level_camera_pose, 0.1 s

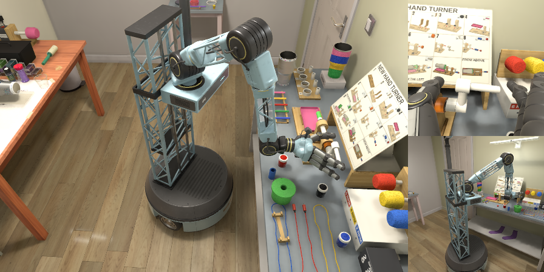R 520 950 858, 99 8 -9, -9 0 -100, 141, tips 0 -84 176, 30 122 159, 0 81 178, -30 121 160. Base. Camera 1132, -2 70 71, 100 3 0
R630738464599508491491500400141t500500500i500500500m500500500r500500500 B500500500

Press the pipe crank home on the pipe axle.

R625734466599510492492501400142t500499500i500504496r500505496
